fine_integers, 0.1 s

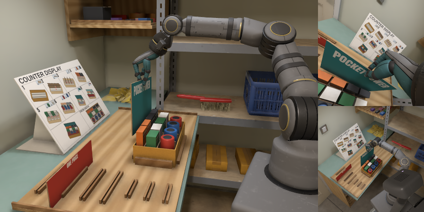R 568 -68 244, -6 12 -99, 99 11 -4, 0, tips 12 32 105, 14 43 105, 5 37 56. Base. Camera 77 688 461, 46 -83 -32, -87 -49 1
56750,-6769,24441,-20191,-22449,-787,0,1236,3206,10484,1394,4304,10544,503,3712,5565,0,0,0

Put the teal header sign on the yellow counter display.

56333,-6942,24216,-20124,-22379,-903,0,1392,4017,10227,1495,3812,10342,501,3713,5555,1,1,-1
